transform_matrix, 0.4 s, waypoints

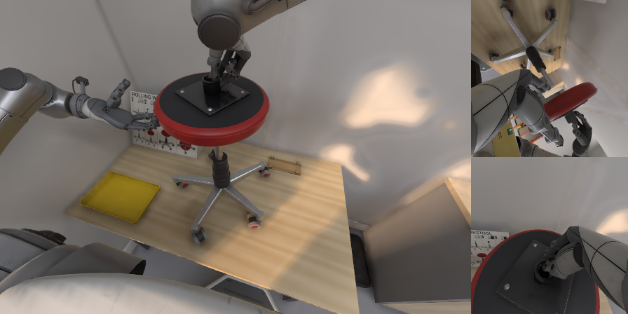R 538 194 1217, -3 39 -92, 91 -37 -18, 0, tips 17 43 134, 26 58 136, 7 60 136, -11 46 60. L 476 389 1159, 29 -87 41, -12 39 91, 104, tips 9 10 133, 24 -108 136, 7 -112 135, -13 -93 133. Base. Head 16 49. Camera 131 26 1423, 63 18 -75, 28 -96 0
right matrix: 0.409 0.912 -0.028 0.538 0.846 -0.368 0.387 0.194 0.343 -0.182 -0.922 1.217; gripper: 0.000; thumb: 0.017 0.043 0.134; index: 0.026 0.058 0.136; middle: 0.007 0.060 0.136; ring: -0.011 0.046 0.060
left matrix: 0.951 -0.123 0.285 0.476 0.310 0.387 -0.868 0.389 -0.004 0.914 0.406 1.159; gripper: 0.104; thumb: 0.009 0.010 0.133; index: 0.024 -0.108 0.136; middle: 0.007 -0.112 0.135; ring: -0.013 -0.093 0.133
base: 0.000 0.000 0.000
head: 0.284 0.849

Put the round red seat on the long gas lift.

right matrix: 0.411 0.911 -0.033 0.538 0.844 -0.367 0.391 0.193 0.344 -0.189 -0.920 1.221; thumb: 0.025 0.094 0.098; index: 0.019 0.030 0.120; middle: 0.004 0.034 0.118; ring: -0.011 0.045 0.061
left matrix: 0.951 -0.123 0.285 0.477 0.310 0.386 -0.869 0.380 -0.003 0.914 0.405 1.159; index: 0.025 -0.112 0.135; ring: -0.012 -0.113 0.132
